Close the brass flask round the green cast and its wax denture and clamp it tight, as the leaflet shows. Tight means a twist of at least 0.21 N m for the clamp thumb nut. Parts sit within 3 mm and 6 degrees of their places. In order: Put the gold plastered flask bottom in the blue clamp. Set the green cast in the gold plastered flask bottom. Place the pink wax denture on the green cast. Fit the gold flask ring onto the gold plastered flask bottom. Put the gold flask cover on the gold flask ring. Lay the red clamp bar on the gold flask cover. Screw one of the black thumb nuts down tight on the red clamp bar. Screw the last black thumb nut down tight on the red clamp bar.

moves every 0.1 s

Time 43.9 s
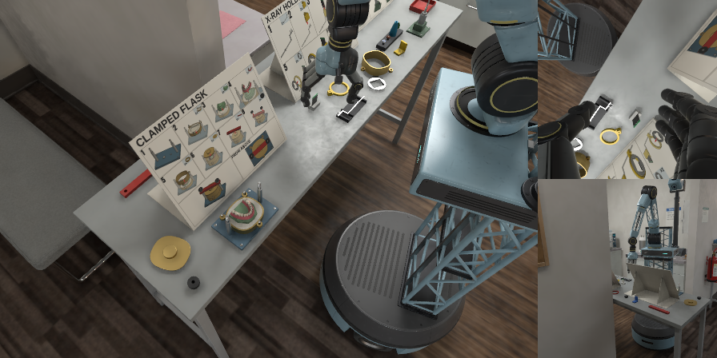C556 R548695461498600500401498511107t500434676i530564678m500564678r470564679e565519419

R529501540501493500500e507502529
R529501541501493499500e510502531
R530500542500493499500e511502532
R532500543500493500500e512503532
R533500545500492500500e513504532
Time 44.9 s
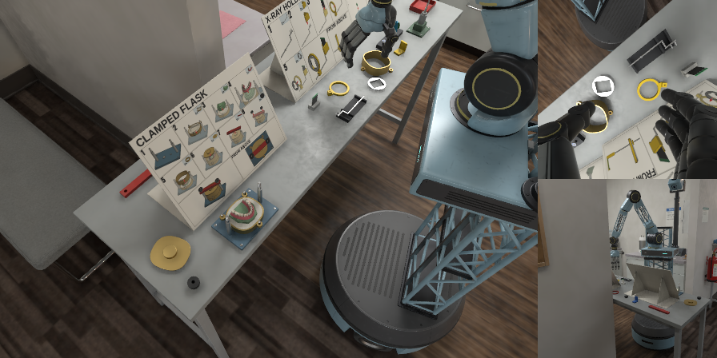C556 R584695511498600499402498481107t500434676i530564678m500564678r470564679e581524455

R537504551501491499500e512514534
R536509550501491500500e514517538
R533516545501492500500
R526524536500493500500
R517526524501494500500
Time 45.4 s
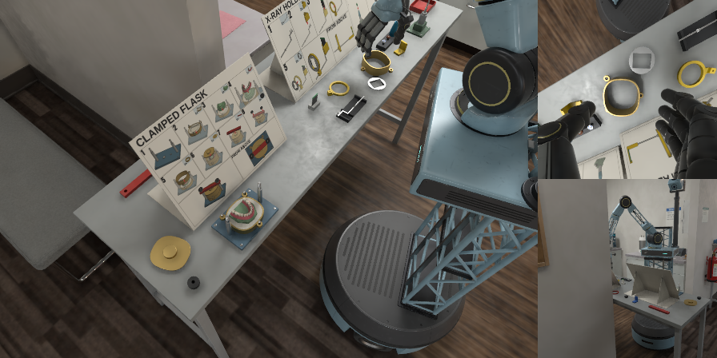C556 R602704534498600498406498466107t500434676i530564678m500564678r470564679e588534476

R508522511
R502514503501499500500
R499506499
hold
hold
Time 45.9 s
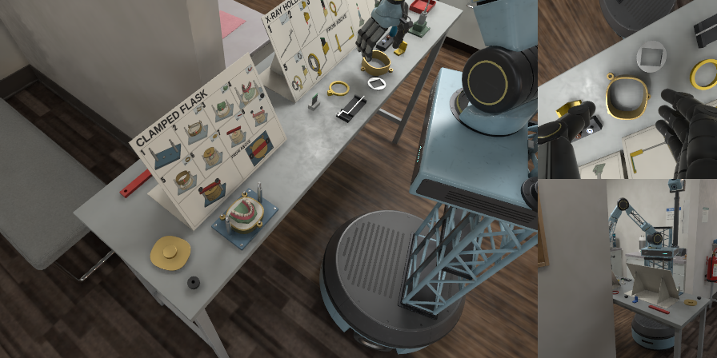C556 R603709536499600499407498464107t500434676i530564678m500564678r470564679e590539483

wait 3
R500500500
hold
hold
R499507501
R499515502
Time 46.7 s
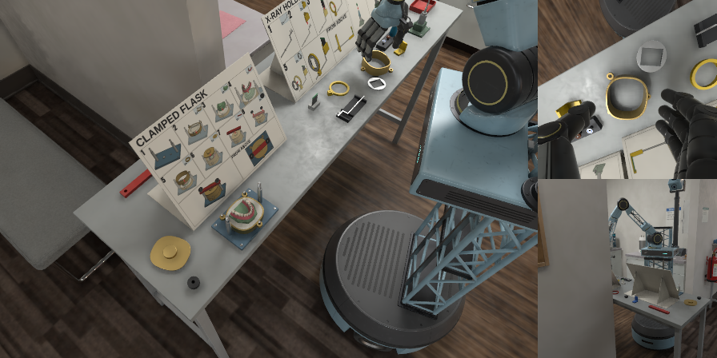C556 R603710536498600499407498464107t500434676i530564678m500564678r470564679e590539483

R499522502
R499524501
R500521499e500514513
R500515500501500500500
R500507500
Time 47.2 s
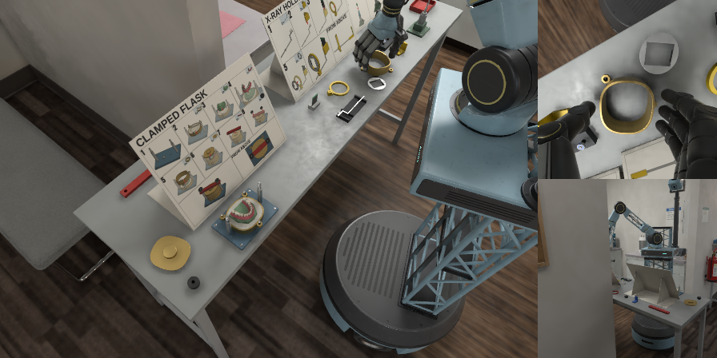C556 R602721536499600499407499464107t500434676i530564678m500564678r470564679e591547491

R500502500
hold
Rt500505500i500499500m500499500
R500499500t500508500i500496500m500496500r500496500
Rt500511500i500492500m500492500r500493500
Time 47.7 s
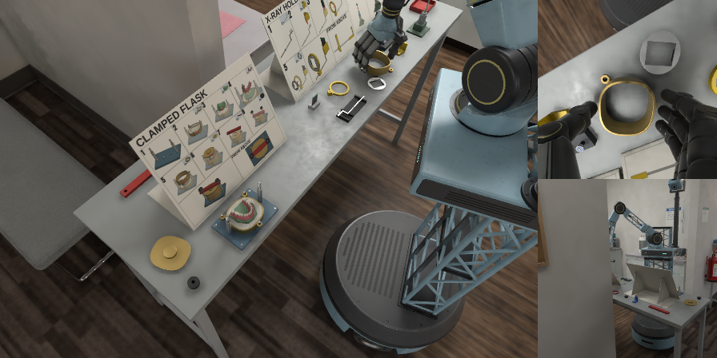C556 R602722536499600500407499464100t500439676i530562678m500562678r470562679e591547491

Rt500510500i500490500m500490500r500490500
Ri500489500m500489500r500489500
Rt500493500i500490500m500490500r500489500
Rt500498501i500501500m500499500r500501500
Rt500508500i500500499m500497500r500500499
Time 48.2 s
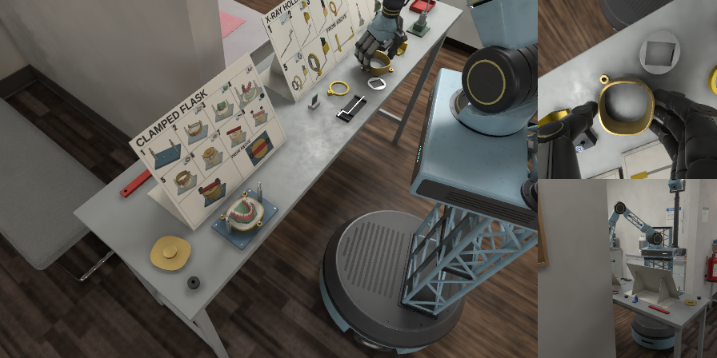C556 R602722536499600500407499464090t500440676i530551678m500553678r470551679e591547491

Rt500518499i500496499m500494499r500498499
Rt500517499m500492500r500495500
Rt500520497i500488499m500483498r500489499
Ri500487499m500481498r500489499
hold
R500497500t500520498
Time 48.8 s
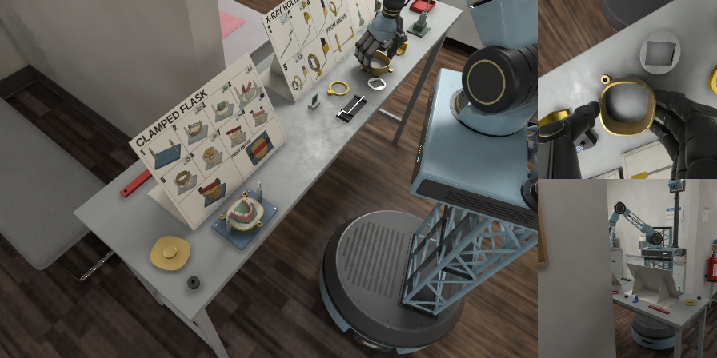C556 R602722536499600499407499464086t500444676i530549678m500553678r470549678e591547491

R500495500m500483499
R500490500
R500485500
R500479499
R500477499
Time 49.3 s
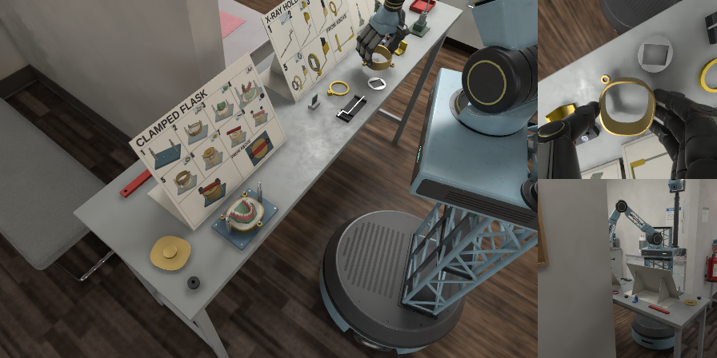C556 R602714536499600500407499464086t500444676i530549678m500553678r470549678e591543487

R500480500
R500485500
R500491500
hold
hold
hold
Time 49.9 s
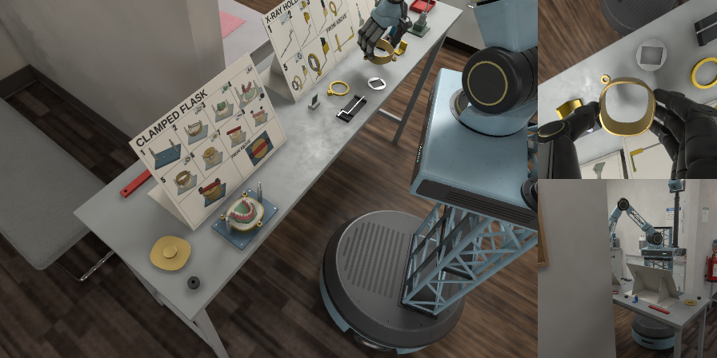C556 R602709536499600500407499464086t500444676i530549678m500553678r470549678e590539482

R498491497500497500500
R495483492500494500500
R486480479500490500500e493482477
R476482467500487500500e490480471
R468486457500484499500
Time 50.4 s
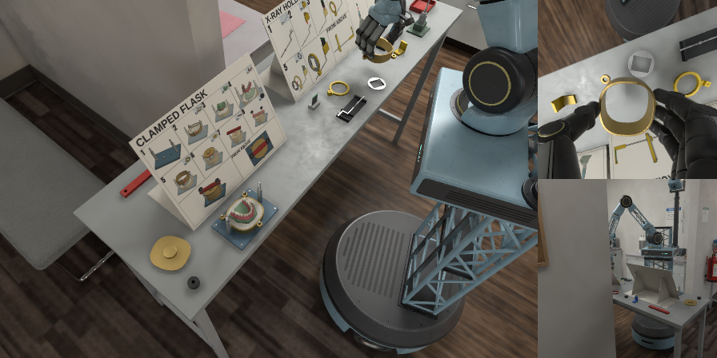C556 R596702528498600500413499451086t500444676i530549678m500553678r470549678e588532473

R465491451500482499500
R463494449499482500500
R462495449499482500500
R463495449499482500500e488488469
R463494448499482500500e488489468
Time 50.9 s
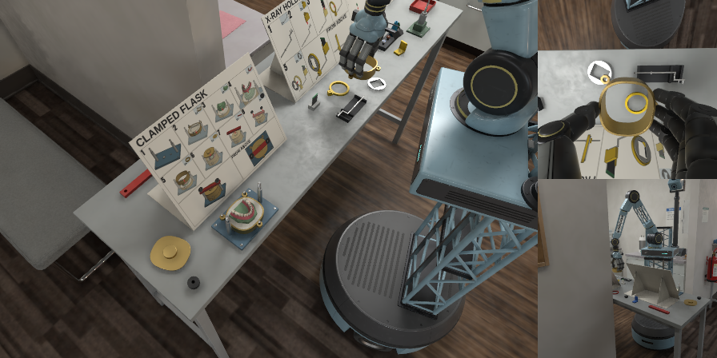C556 R576699501500600499434499425086t500444676i530549678m500553678r470549678e583523456

R463494448499482500500e488490469
R464495449499481500500e488491469
R463495449499481501500e488493468
R463495449499482501500e489494467
R464494449500482500500e490494467
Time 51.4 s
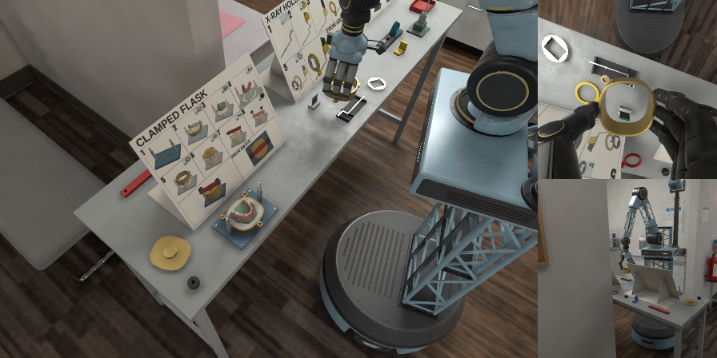C556 R556696473500600499464499407086t500444676i530549678m500553678r470549678e575519438

R463494449500482500500e490495468
R463495449499482500500e489497469
R464495449499482500500e490498469
R463494449499482500500e492499469
R463494449499482501500e492500470
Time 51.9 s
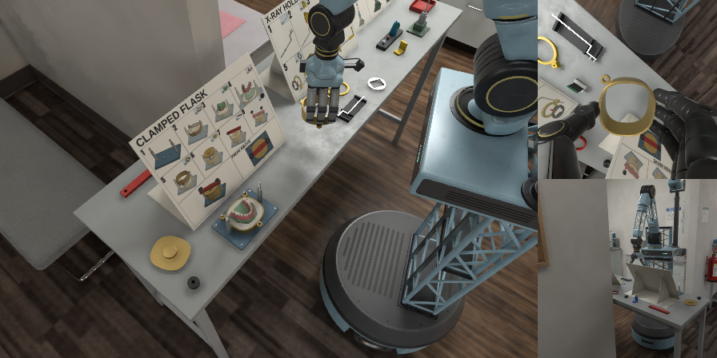C556 R536694445501600499497499400086t500444676i530549678m500553678r470549678e569517420

R463495450499482501500e492501472
R464495450499482500500
R463495450500482500500
R463495449500482500500
R463495449499482500500
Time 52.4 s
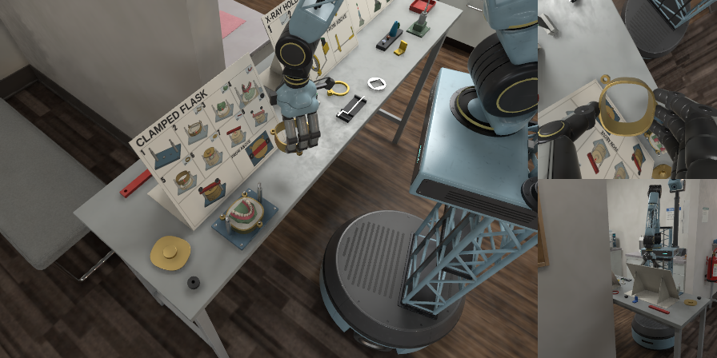C556 R516691418502600500531499405086t500444676i530549678m500553678r470549678e564519404

R463495449499481501500e490506478
R463494450499481501500e490507477
R463494448499482500500
R463495449499482500500
R464496451500482501500
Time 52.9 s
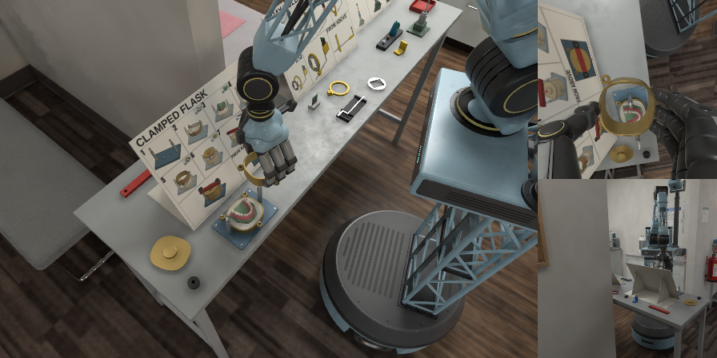C556 R495689390503600499562498422086t500444676i530549678m500553678r470549678e557523393

R469501457500484501500
R475508464499487500500
R484518479499492500500e480517489
R494527492499495501500
R499532499
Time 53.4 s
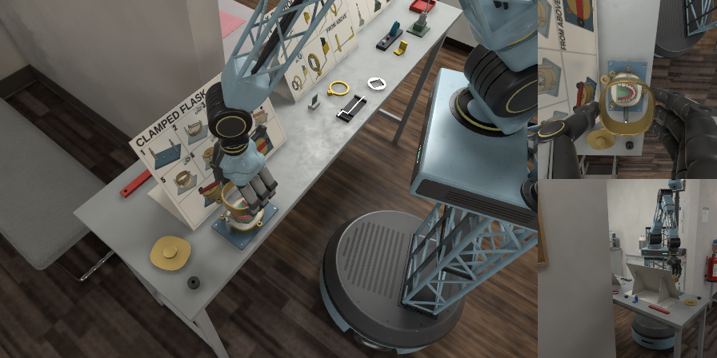C556 R484696374503600500577498436086t500444676i530549678m500553678r470549678e546532386

R500532501
R500527502
R501519501
R501508501
hold
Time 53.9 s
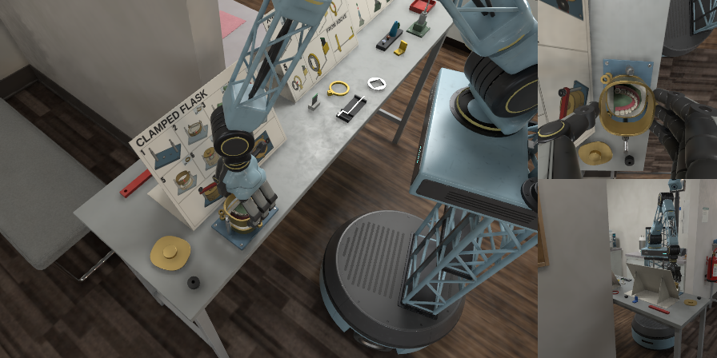C556 R484709374502600500577498437086t500444676i530549678m500553678r470549678e538539385

R501499500
hold
hold
hold
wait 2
R500500500
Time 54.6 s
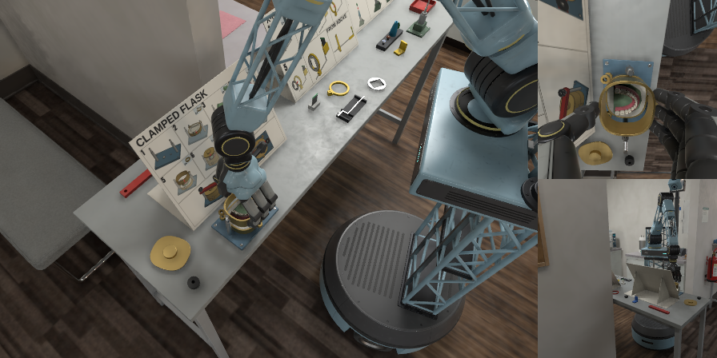C556 R484709374502600499577498437086t500444676i530549678m500553678r470549678e538539385

R500501500
R500502501499501500500
R500503501
R501504500
R501504499
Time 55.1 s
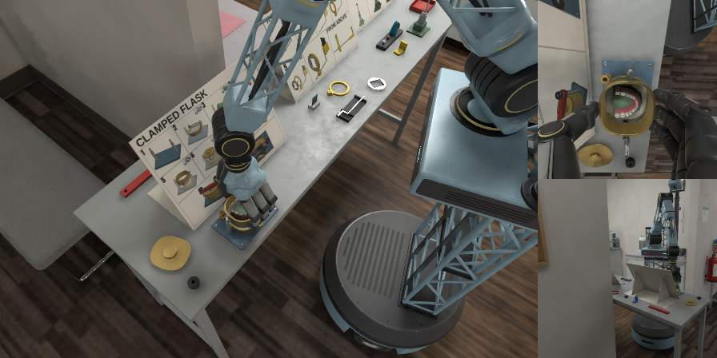C556 R484711374502600499577498436086t500444676i530549678m500553678r470549678e537540386

R500504499
R500503500
R500503500
R500503500
R500504500
